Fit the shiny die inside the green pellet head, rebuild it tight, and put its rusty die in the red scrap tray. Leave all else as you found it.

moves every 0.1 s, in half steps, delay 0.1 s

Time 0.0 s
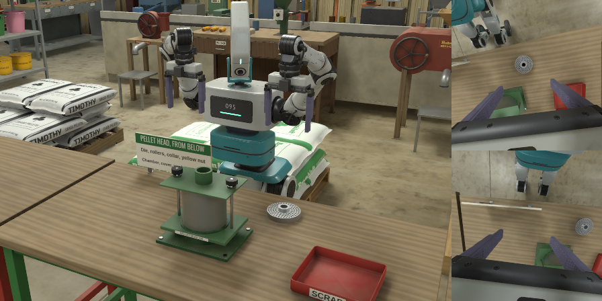C522 R463635693500600500586500450128e445592762 L551633636501600500586499449128e587599692

hold
R500496500 L500496500
R500486500e500486500 L500486500e500486500
R500474500e500470500 L500474500e502472501
R500462500e500462500 L500462500e500462500
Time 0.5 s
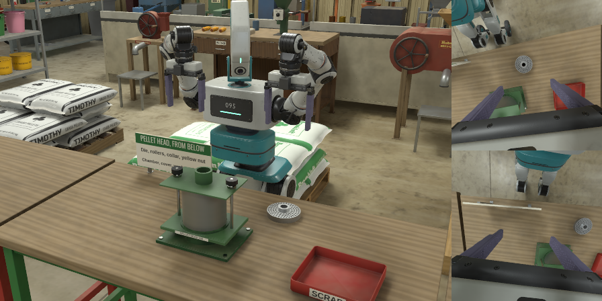C522 R463633693500600500586500450128e445591762 L551631636501600500586499449128e587598692

R500452500e503460497 L500452500e494458500
R500450500e503460497 L500450500e492456500
R500456500e501460498 L500456500e498458499
R500462500e500458500 L500462500e502460501
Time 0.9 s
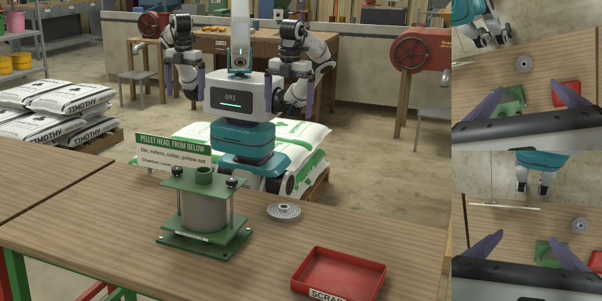C522 R463622693500600500586500450128e446582762 L551621636501600500586499449128e586589692

R500462500e500458500 L500462500e502460501
R500458500e500460500 L500458500e498460499
R500460500e500460500 L500460500e500460500
R500460500e500460500 L500460500e500460500
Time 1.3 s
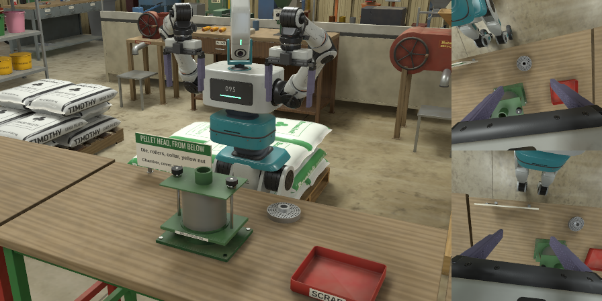C522 R463614693500600500586500450128e446573762 L551613636501600500586499449128e586580692

R500460500e500460500 L500460500e500460500
R500460500e500460500 L500460500e500460500
R500462500e498460499 L500462500e502460501
R500464500e498460501 L500464500e504460499
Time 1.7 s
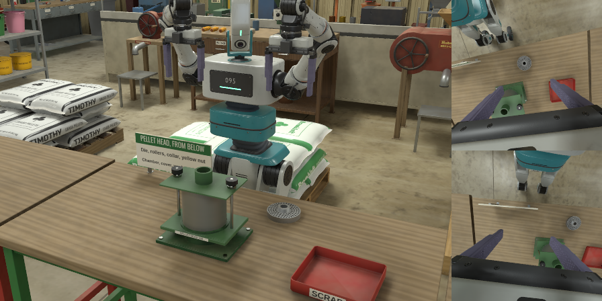C522 R463605693500600500586500450128e446564762 L551604636501600500586499449128e586571692

R500470500e495458503 L500470500e508462500
R500480500e495468503 L500480500e508472500
hold
hold
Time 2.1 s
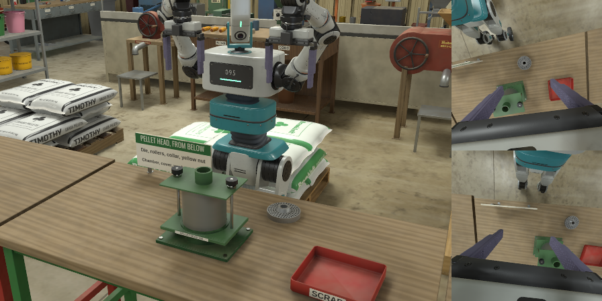C522 R463599694500600500586500450128e445556762 L551597636501600500586499449128e587563692

hold
hold
hold
B500500501
B500500506
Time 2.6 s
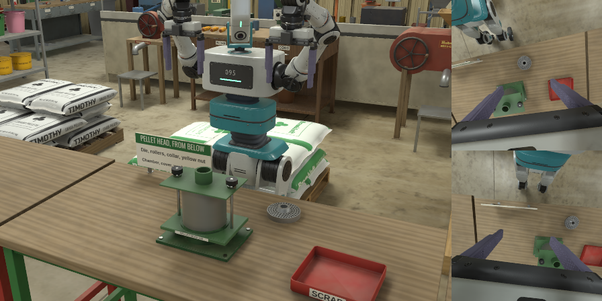C522 R463599693500600500586500450128e445556762 L551597636501600500586499449128e587563692

B500500513
B500500522
B500500531
R502500499 L504500501 B500500538
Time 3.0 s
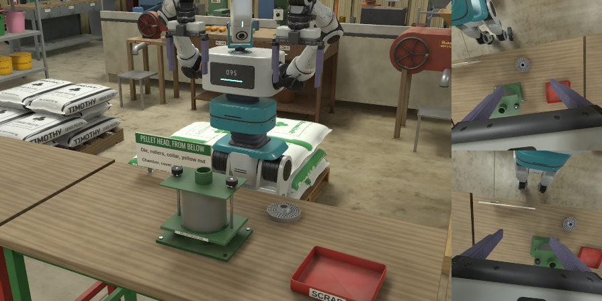C522 R468599691500600500589500454128e446556759 L558597637501600500589499454128e591563695

B500500545
B500500553
B500500559
R502500501 B500500564
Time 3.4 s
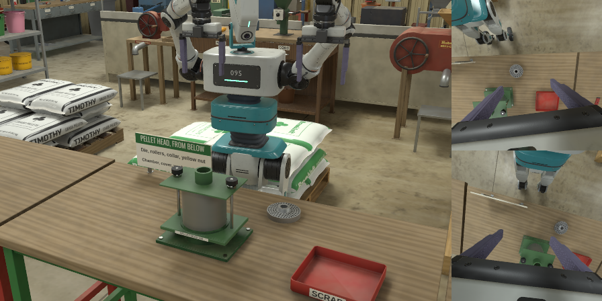C522 R483599683500600500595500468128e450556749 L580597644501600500595499468128e603563705

L502500501 B500500569
R502498501 B500500573
B500500576
B500500579
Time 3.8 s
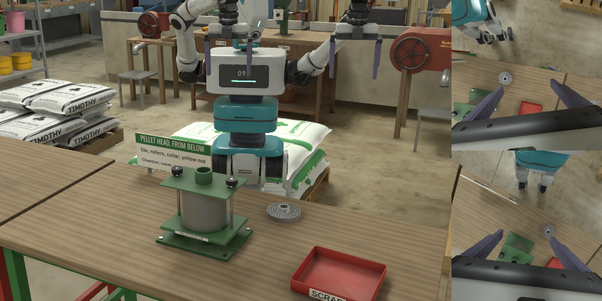C522 R506599677500600500599500489128e460556734 L609597660501600500599499489128e618563724

B500500580
R500500500 B500500580
B500500580
B500500579
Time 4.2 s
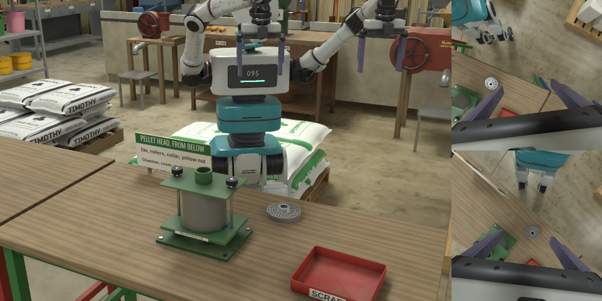C522 R533599676500600500599500514128e475556720 L638597685501600500599499514128e631563749

B500500577
B500500574
B500500570
B500500566
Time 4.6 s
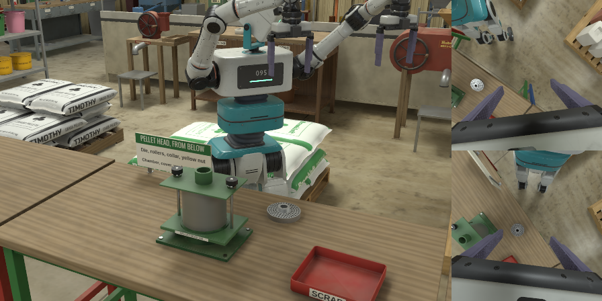C522 R559599681500600500593500537128e492556710 L658597715501600500593499536128e636563776

B500500560
B500500554
R498500499 B500500547
B500500540
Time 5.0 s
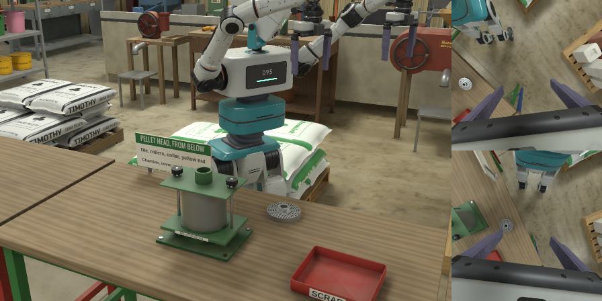C522 R575599688500600500586500551128e506556706 L668597737500600500586500551128e636563797

L499498498 B500500532
B500500524
R499500498 L499500498 B500500516
B500500508
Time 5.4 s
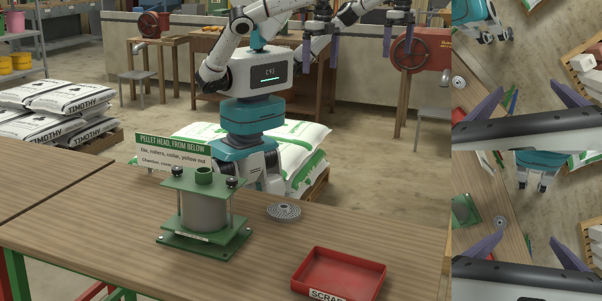C522 R585599695500600500580500560128e515556704 L672597753501600500580499560128e634563808

L499500498 B505500502
L501500498 B518500499
R501502496 B533500499
B546500500
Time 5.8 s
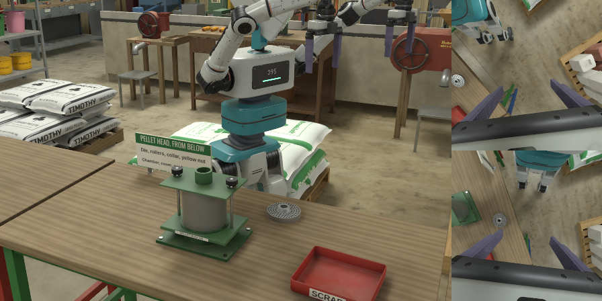C522 R588598692501600500579500561128e517556702 L675596751501600500579499561128e636563807

B554500501
B556500500
B552500500
B544500500
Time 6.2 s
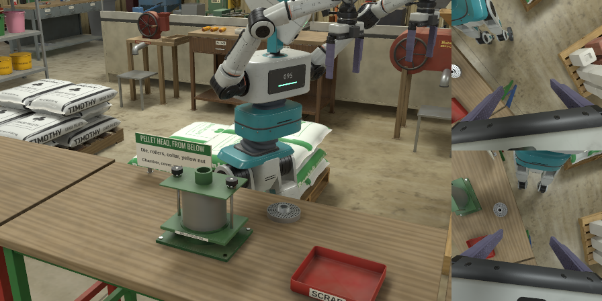C522 R603599672500600500579500561128e531556684 L690597731501600501579499561128e649563789

B532500500
L497498503 B517500500
B505500498
B500500493
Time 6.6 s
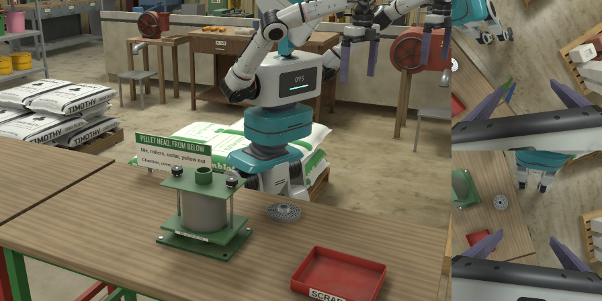C522 R611599662500600501579500561128e540556672 L698598721500600501579499561128e659563777

B501500484
B503500475
L502502494 B505500467
R499500498 L499500498 B506500460
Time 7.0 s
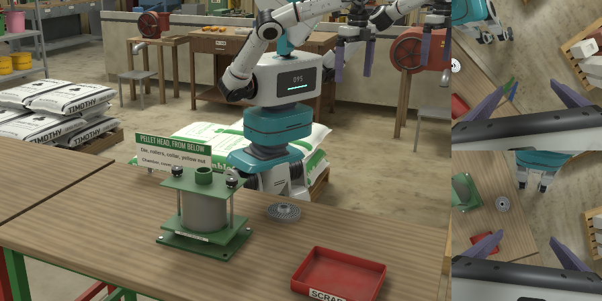C522 R606599659500600500583500556128e537556672 L696597713501600500583499556128e660563772

B508500452
R498500499 L499500498 B509499445
B509499439
B509500435
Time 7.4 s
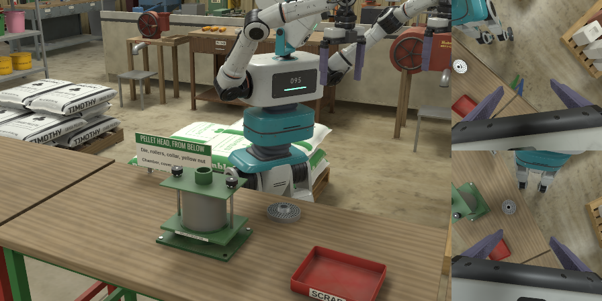C522 R592599648500600500590500543128e527556672 L689597687501600500591499542128e663563752

B510500430
B511499426
B512499423
R496500499 B512499421
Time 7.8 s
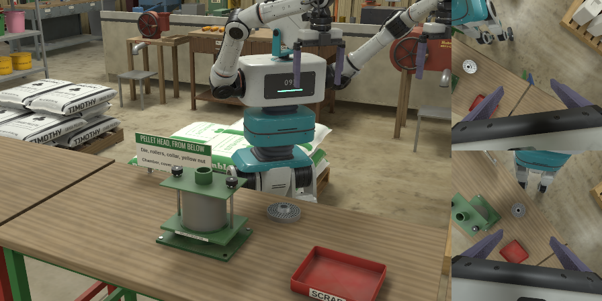C522 R570599637500600500598500522128e512556674 L674597654501600500598499521128e662563724

B511499420
B511499419
B512499420
L498500499 B512499422
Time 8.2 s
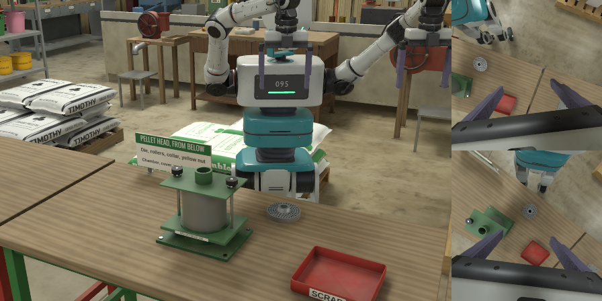C522 R543599631500600500600500497128e496556681 L647597621501600500600499497128e654563692

B511499424
R500500500 B510499427
B510500432
B509500437
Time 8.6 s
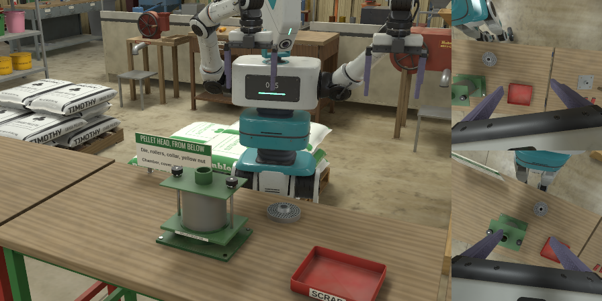C522 R517599631500600500597500474128e483556691 L616597598501600500596499474128e639563665

L502500499 B508500443
R502500501 B507499449
B507499455
L502500501 B506500463
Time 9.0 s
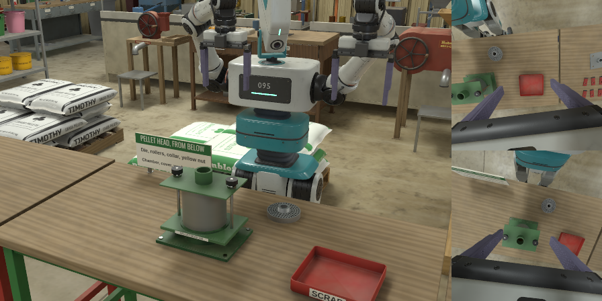C522 R498599635500600500591500458128e475556701 L591597585501600500591499458128e624563646

B504500471
B503500479
B502500487
R502500499 L502500501
